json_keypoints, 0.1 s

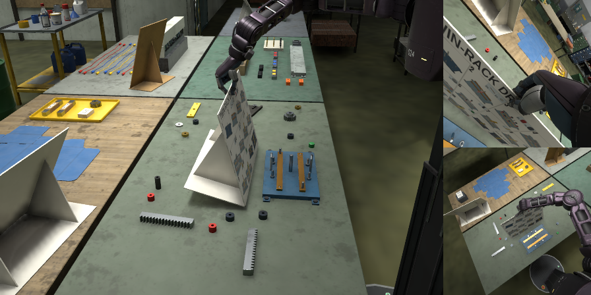R 580 -238 291, -22 -3 -97, 96 -20 -21, 0, tips 13 33 104, 20 43 105, 5 42 105, -9 36 47, -18 36 43. Base. Camera 745 983 739, -10 -88 -46, -99 12 -2
{"arm": {"points": [607.1, -234.1, 408.0, 570.9, -236.0, 293.2, 590.0, -240.1, 289.0], "thumb": [13.2, 32.9, 103.7], "index": [20.4, 43.2, 104.5], "middle": [4.9, 42.0, 105.4], "ring": [-8.8, 36.1, 47.0], "little": [-18.5, 35.6, 42.7]}, "base": [0.0, 0.0, 0.000]}

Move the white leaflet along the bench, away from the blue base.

{"arm": {"points": [614.6, -235.7, 400.2, 578.3, -238.1, 285.4, 597.4, -242.2, 281.2], "thumb": [12.4, 61.5, 87.9], "index": [17.4, 33.2, 100.5], "middle": [3.7, 26.7, 96.2], "ring": [-9.0, 36.3, 47.0], "little": [-18.2, 35.6, 42.7]}, "base": [0.1, -0.1, -0.001]}
